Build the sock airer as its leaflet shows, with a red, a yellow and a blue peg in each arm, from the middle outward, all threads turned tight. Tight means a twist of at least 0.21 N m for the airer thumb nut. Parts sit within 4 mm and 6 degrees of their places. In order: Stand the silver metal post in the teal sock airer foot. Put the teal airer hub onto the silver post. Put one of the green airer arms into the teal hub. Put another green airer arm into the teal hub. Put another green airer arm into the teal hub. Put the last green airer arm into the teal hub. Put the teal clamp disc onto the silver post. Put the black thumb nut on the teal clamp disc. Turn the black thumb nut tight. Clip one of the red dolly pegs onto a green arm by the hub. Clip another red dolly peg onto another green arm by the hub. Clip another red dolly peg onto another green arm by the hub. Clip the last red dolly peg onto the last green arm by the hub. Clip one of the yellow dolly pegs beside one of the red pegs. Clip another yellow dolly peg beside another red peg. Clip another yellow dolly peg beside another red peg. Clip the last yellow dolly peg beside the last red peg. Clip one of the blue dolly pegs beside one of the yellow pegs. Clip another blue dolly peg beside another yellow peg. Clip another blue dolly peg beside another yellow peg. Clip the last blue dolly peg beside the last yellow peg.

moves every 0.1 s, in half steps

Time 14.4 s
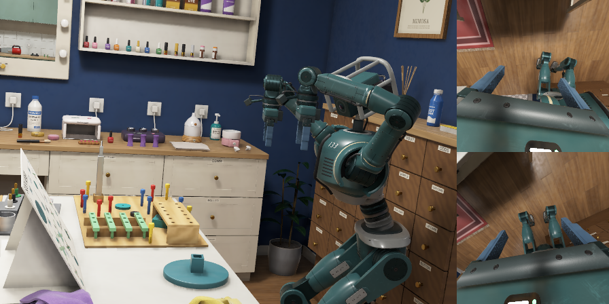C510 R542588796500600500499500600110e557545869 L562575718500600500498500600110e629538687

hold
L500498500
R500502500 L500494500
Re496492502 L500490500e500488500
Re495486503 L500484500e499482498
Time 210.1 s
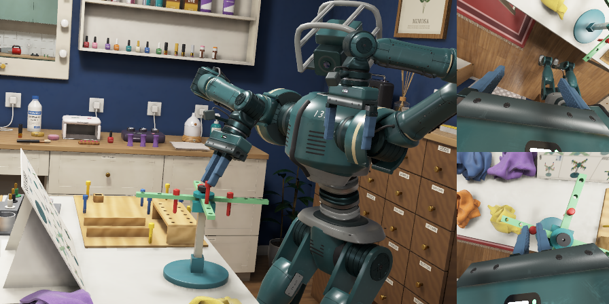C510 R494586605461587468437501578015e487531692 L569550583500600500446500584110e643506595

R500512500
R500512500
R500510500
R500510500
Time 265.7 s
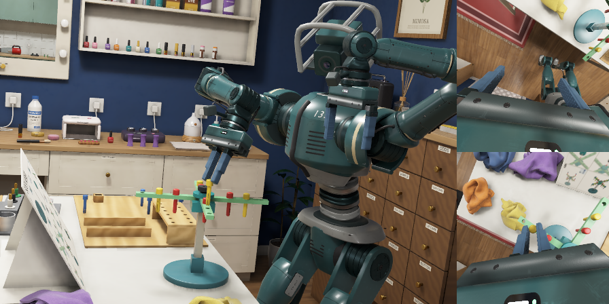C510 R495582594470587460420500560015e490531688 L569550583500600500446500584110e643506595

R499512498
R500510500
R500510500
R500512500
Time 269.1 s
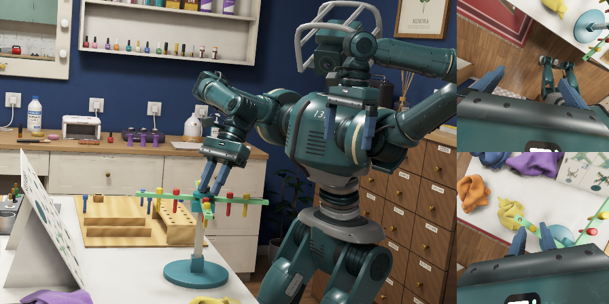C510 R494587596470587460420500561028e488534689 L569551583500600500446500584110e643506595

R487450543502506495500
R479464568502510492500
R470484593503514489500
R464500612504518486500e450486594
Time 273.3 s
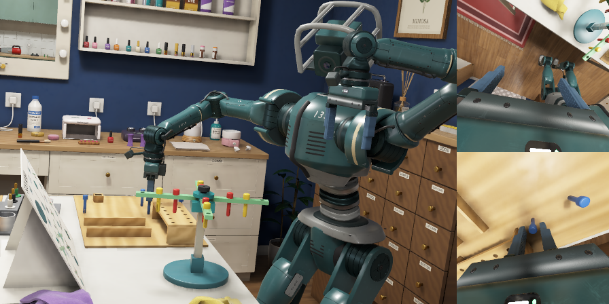C510 R446637746500600500495500600028e494556798 L569550583500600500446500584110e643506595

R501500502500500500472
hold
hold
hold
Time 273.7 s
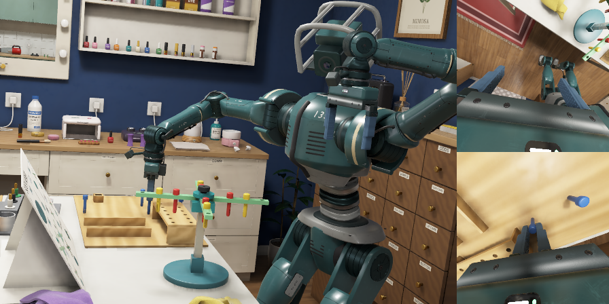C510 R446637746500600500495500600015e494556798 L569550583500600500446500584110e643506595

hold
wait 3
R499482498
R501462497
R504432491
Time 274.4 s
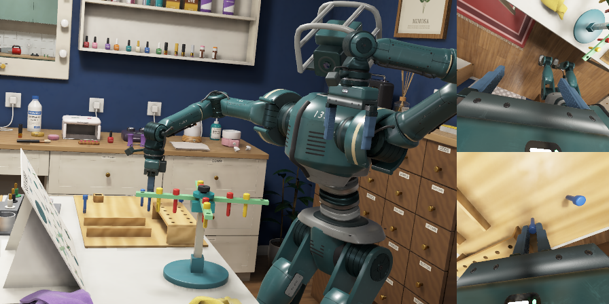C510 R446633746500600500495500600015e495556799 L569550583500600500446500584110e643506595

R509412482
R520402460
R531406438502498499500e482482483
R537420417e465472469
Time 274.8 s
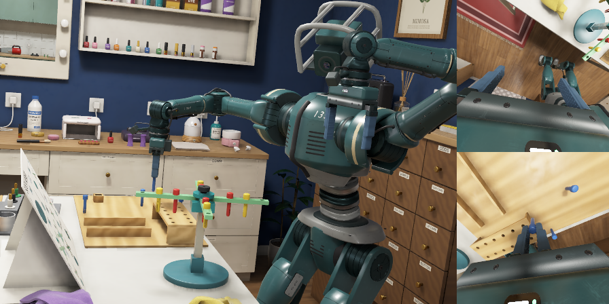C510 R450612737499600500495500600015e494554798 L569550583500600500446500584110e643506595

R544434404499496498500e457468457
R549446397e450464445
R549450392499496498500
R549456392
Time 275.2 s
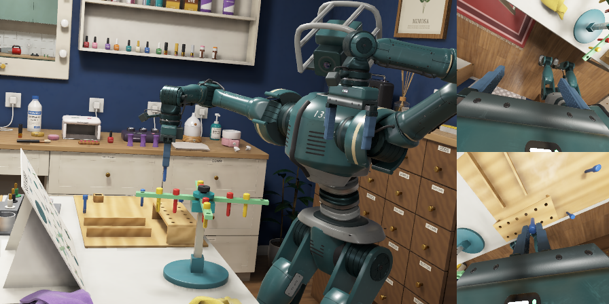C510 R460599715500600500492499600015e483546787 L569550583500600500446500584110e643506595

R551456391499498498500
R552456393500496500500
R551454391
R551454391497496499500e473452399
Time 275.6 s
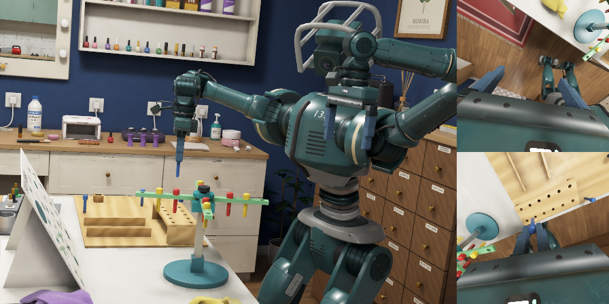C510 R472589691499600501490499600015e473537766 L569550583500600500446500584110e643506595

R549456392e483452396
R548460398499496498500e490460396
R544466404
R537480420
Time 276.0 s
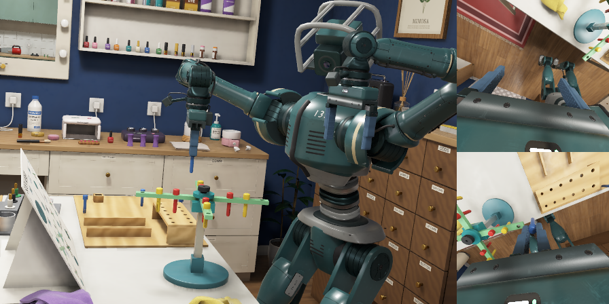C510 R482580669500600501488499599015e471528743 L569551583500600500446500584110e643506595

R529496439498498501500
R518510466
R508516485
R500512496
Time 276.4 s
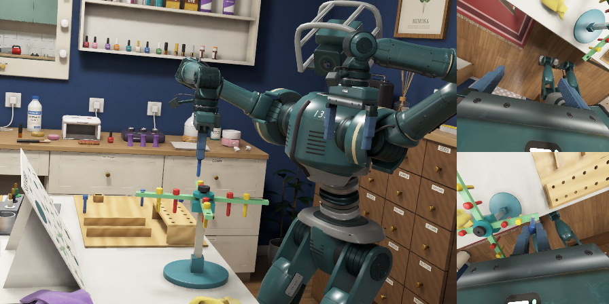C510 R487581660500600500487500599015e471527733 L569551583500600500446500584110e643506595

hold
hold
R500500500
hold
R501504502
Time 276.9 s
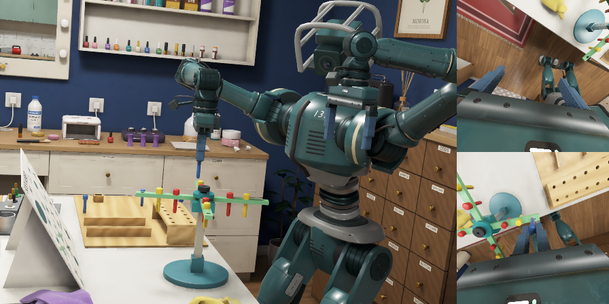C510 R487582660500600500487500599015e471527733 L569550583500600500446500584110e643506595

R504508503
R504510503
R502510504
R501510502
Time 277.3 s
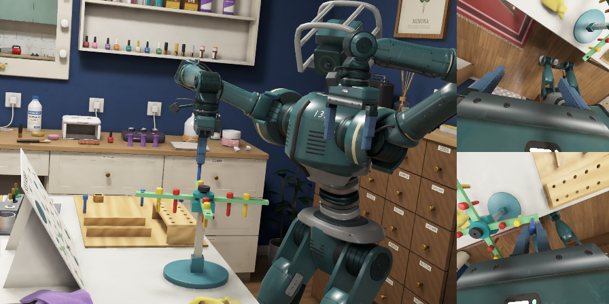C510 R487584660500600500487500599015e471528734 L569550583500600500446500584110e643506595

R500510500
R500512500
R500512500
R500510500
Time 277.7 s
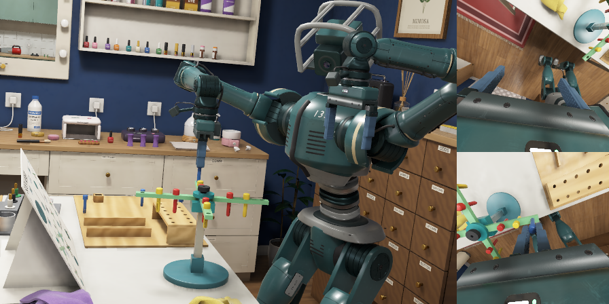C510 R487587660500600500487500599015e471529734 L569550583500600500446500584110e643506595

R500510500
R500510500
R500510500
R500512500
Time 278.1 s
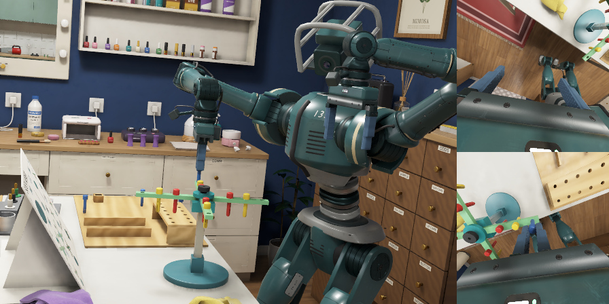C510 R487589660500600500487500599015e470530734 L569550583500600500446500584110e643506595

R500512500
R500510500e500500500
R498510501e502496499
R497510499
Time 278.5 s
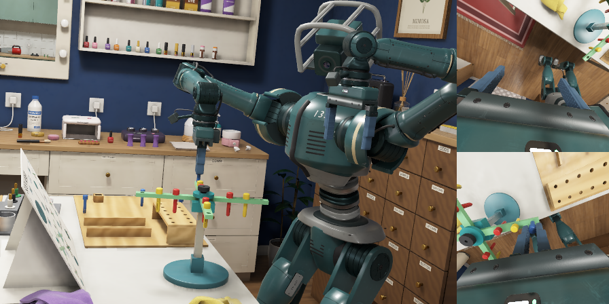C510 R487591660500600500487500599015e470531734 L569551583500600500446500584110e643506595

R499510498
R500512500
R500512500
R498510501
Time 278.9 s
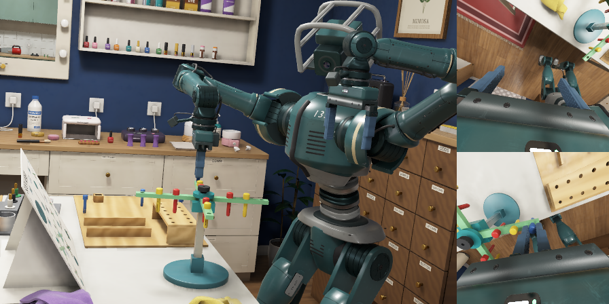C510 R487594660500600500487500599015e470532733 L569550583500600500446500584110e643506595

R498510501
R500510500
R499512498
R499510498
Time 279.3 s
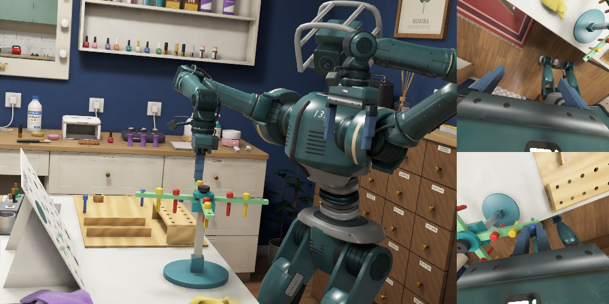C510 R487596660500600500487500599015e470533733 L569550583500600500446500584110e643506595

R498508501
R500506500
R500502500
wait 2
R500500500500500500513
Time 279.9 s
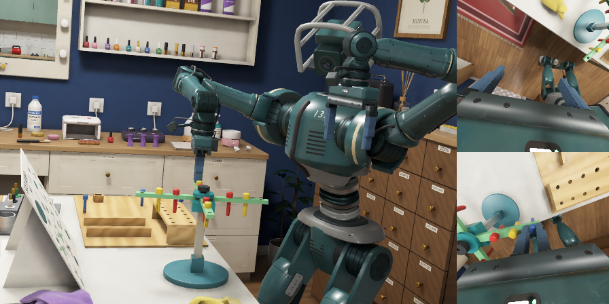C510 R487597660500600500487500599015e469534733 L569550583500600500446500584110e643506595

hold
hold
hold
hold
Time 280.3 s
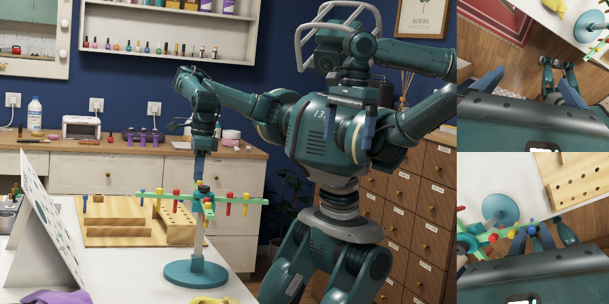C510 R487597660500600500487500599028e469534733 L569550583500600500446500584110e643506595

hold
R500484500
R499470503
R495464512500500500503
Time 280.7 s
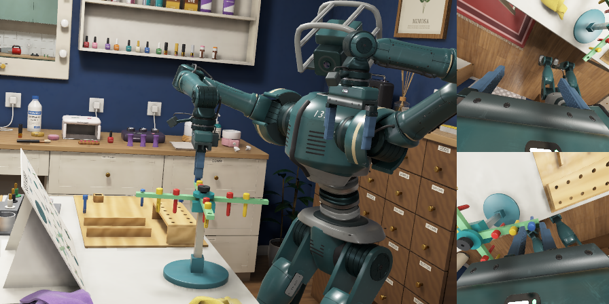C510 R486594660500600500487500599028e470532734 L569550583500600500446500584110e643506595

R488468524500502500500
R475480552499506498500
R464494578500508500500
R457508598500508500500e508514604
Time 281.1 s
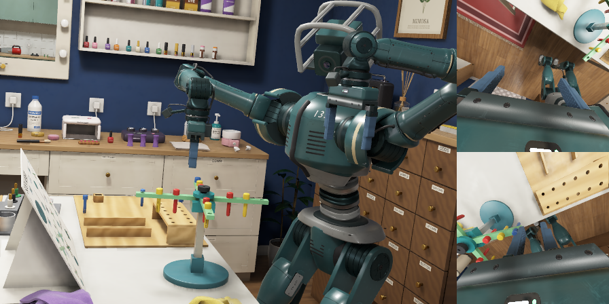C510 R481589671500600500490500600031e470532746 L569551583500600500446500584110e643506595

R453518604500510500500e515522610
R451524608502510499500e522530610
R450528610502510499500e531534606
R451526608500510500500
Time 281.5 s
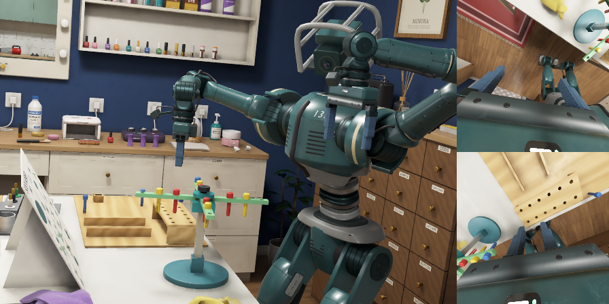C510 R469595698501600499499501600031e475538770 L569551583500600500446500584110e643506595

R451526608501510502500
R451528608503510501500
R451528608502510499500
R451528608502510499500
